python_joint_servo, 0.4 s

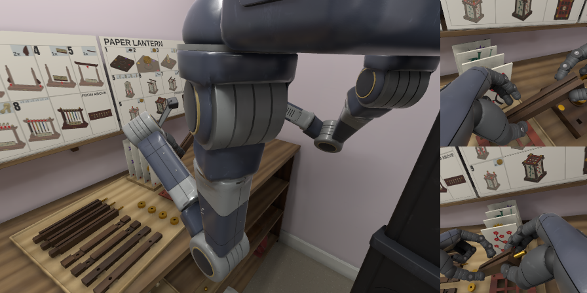R joints 34 47 -66 98 57 -55 54, 512 46 235, -14 76 -63, 99 16 -2, 17, tips 15 29 124, 23 60 126, 6 61 125, -10 42 56, -22 41 51. L joints -12 13 24 112 32 -81 20, 498 123 185, 13 -69 -71, -98 -18 0, 34, tips 15 -22 125, 24 -71 125, 6 -71 125, -10 -41 63, -22 -40 58. Torso joints 576. Base. Camera -128 366 498, 76 -50 -41, -54 -84 3
right.servo_j([0.587, 0.826, -1.152, 1.711, 1.000, -0.956, 0.934])
right.gripper.move(0.017)
right.move_thumb(0.015, 0.029, 0.124)
right.move_index(0.023, 0.060, 0.126)
right.move_middle(0.006, 0.061, 0.125)
right.move_ring(-0.010, 0.042, 0.056)
right.move_little(-0.022, 0.041, 0.051)
left.servo_j([-0.208, 0.219, 0.421, 1.956, 0.559, -1.417, 0.352])
left.gripper.move(0.034)
left.move_thumb(0.015, -0.022, 0.125)
left.move_index(0.024, -0.071, 0.125)
left.move_middle(0.006, -0.071, 0.125)
left.move_ring(-0.010, -0.041, 0.063)
left.move_little(-0.022, -0.040, 0.058)
torso.move(0.576)
base.move(0.000, 0.000, 0.000)

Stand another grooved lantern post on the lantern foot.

right.servo_j([0.605, 0.874, -1.139, 1.717, 1.032, -1.003, 0.902])
right.gripper.move(0.002)
right.move_thumb(0.017, 0.046, 0.119)
right.move_index(0.022, 0.050, 0.123)
right.move_middle(0.006, 0.053, 0.122)
right.move_ring(-0.011, 0.042, 0.056)
right.move_little(-0.021, 0.041, 0.051)
left.servo_j([-0.088, 0.328, 0.459, 1.974, 0.548, -1.613, 0.282])
left.move_index(0.024, -0.071, 0.126)
left.move_ring(-0.010, -0.041, 0.065)
left.move_little(-0.021, -0.040, 0.059)
